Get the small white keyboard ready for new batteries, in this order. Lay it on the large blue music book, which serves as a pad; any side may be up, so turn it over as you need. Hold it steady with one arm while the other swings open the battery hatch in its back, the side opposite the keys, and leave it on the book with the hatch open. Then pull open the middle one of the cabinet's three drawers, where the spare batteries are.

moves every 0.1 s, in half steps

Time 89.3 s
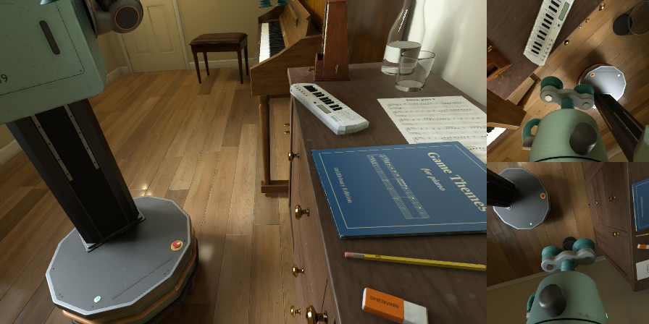C536 R446501350510598515599491490040e365441336 L517519433502599484412495453040e452436420

hold
R500504500 L500504500
R500514500e500514500 L500514500e500514500
R500526500e499528502 L500528500e499528502
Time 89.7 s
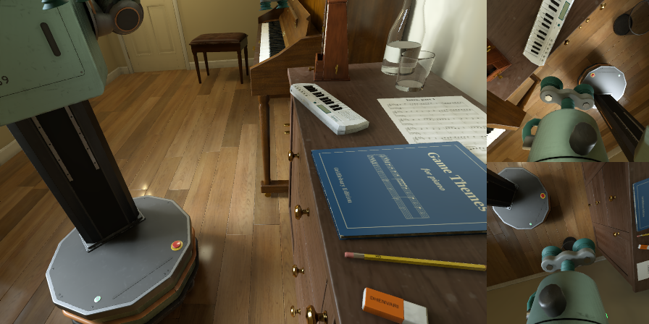C536 R446503350510598515599491490040e365442336 L517522433502599484412495453040e452437419

R500540500e500540500 L498540499e500540500
R500548500e501544496 L500548500e502544497
R500552500e502546494 L500550500e505546496
R500546500e500542497 L500544500e501542498
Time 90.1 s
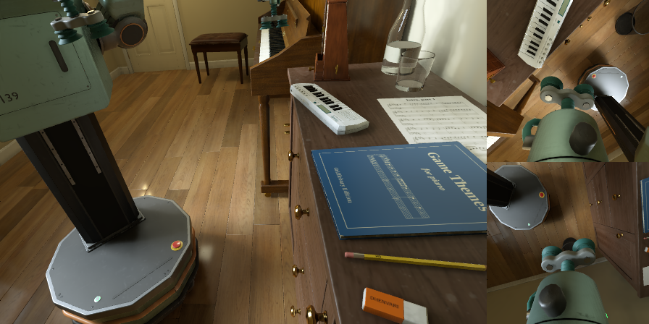C536 R446514349510598515599491490040e365451335 L517532433502599484412495453040e452446419

R500540500e500540500 L500540500e500540500
R497538500e500540500 L500540500e500540500
R499540502e500540500 L498540499e500540500
R500540500e500540500 L498538499e497540500
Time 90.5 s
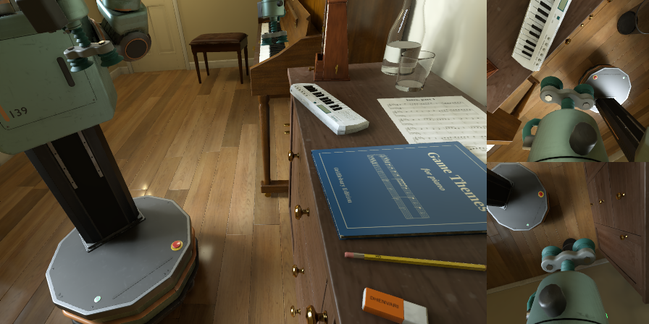C536 R446523350510598515599491490040e365460335 L517541433502599484412495453040e452455419

R500538500e499540502 L500536500e497540500
R500536500e499540502 L499538502e499540502
R500538500e500540500 L499540502e500540500
R500540500e500540500 L500540500e500540500
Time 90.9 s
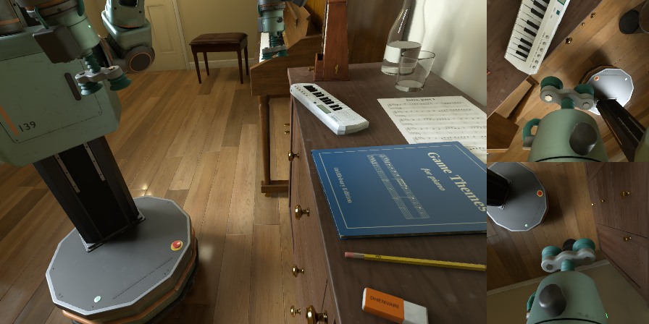C536 R446530350510598515599491490040e365469335 L517549433502599484412495453040e452464419

R500536500e499538502 L501534498e499538502
R500526500e497534508 L500524500e495534504
Re498518506 L499512502e495520504
hold
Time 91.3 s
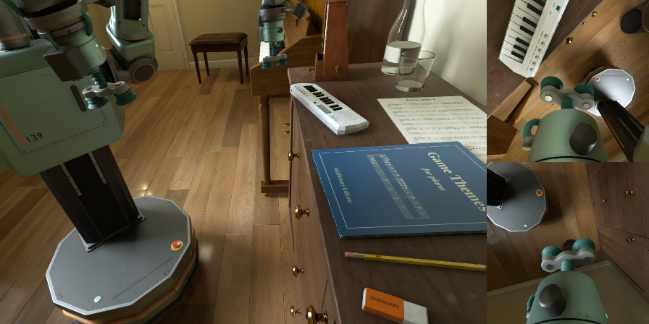C536 R446536350510598515599491490040e365476336 L517554433502599484412495453040e451471420

hold
hold
hold
R500508493508504503500 L517502476498492496500
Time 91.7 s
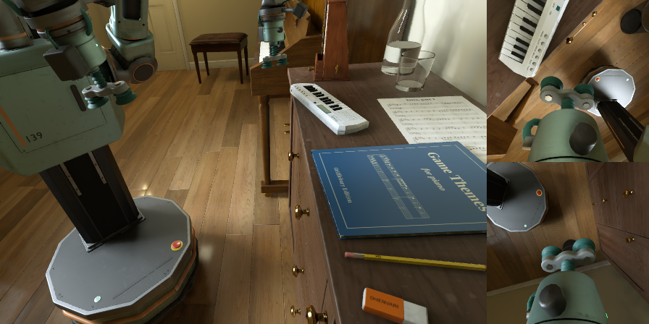C536 R446536350510598516599492490040e365475336 L518554432503599484412495452040e452470420

R500516483517510507500 L539502449496482492500
R503522475525514510500 L554504428494476488500
R504524471528516513500 L564504418493472485500e510516475
R503524472530518514500 L566504414493470483500e510520468
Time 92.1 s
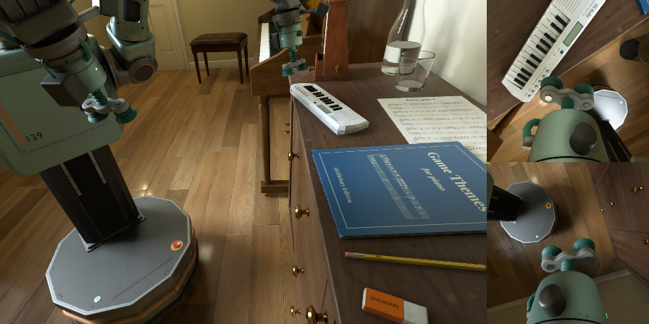C536 R447540344505594533598503479040e367481328 L530555417515597482423500437040e454473417

R503526472531518512500 L566504414493470483500e509502504
R503526472531518512500 L566506414493470483500e515482558
R503524472531516512500 L565502416490470483500e530484578
R503524475530516514500 L553498430492474484500e536498560
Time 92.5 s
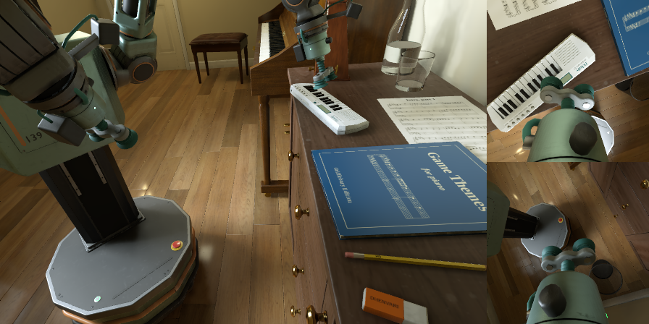C536 R447545339502586551594516470040e370491318 L543556400528594481437503423040e458472425

R503524475528516513500 L540498447495482489500e532506535
R502516484517510507500 L521498471497490493500e518506516
R499506494506504502500 Le505500506
hold
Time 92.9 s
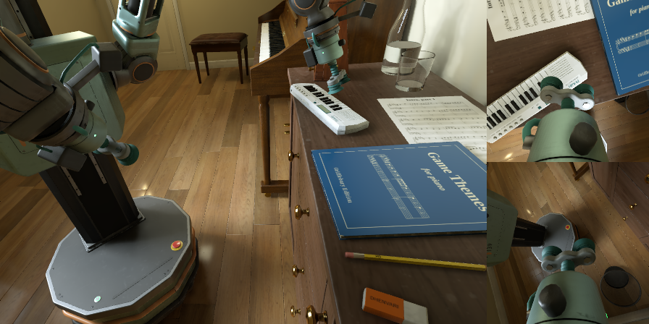C536 R448548335502578562590526465040e371498313 L548556393534592482444504417040e463473430

R499498502
hold
hold
L498502499
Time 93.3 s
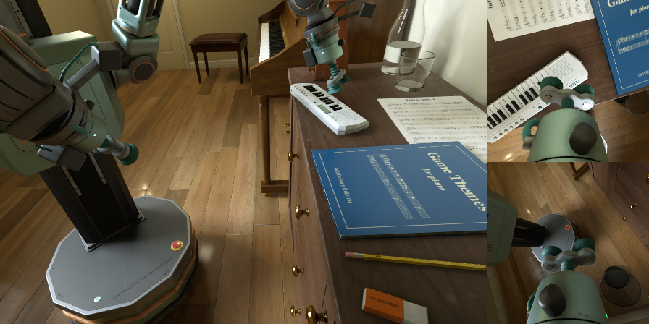C536 R448548335502578562590526465040e371498313 L548556393535592482444505417040e463472430

hold
hold
L501500498
hold
hold
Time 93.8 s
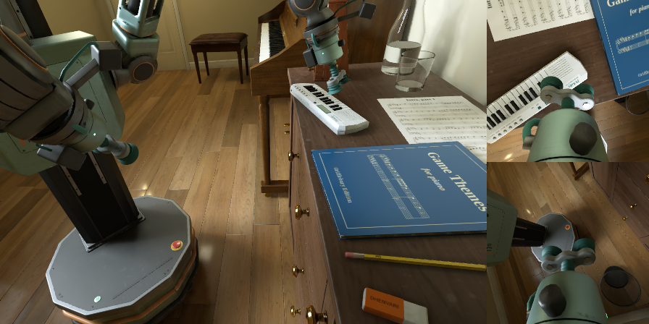C536 R448548335502578562590526465040e371498313 L548556393535592482444505417040e463473429

L503508500504500508500
L508516499508500516500e532520500
L515524496511500523500e548532502
L517528493512498528500e556544498
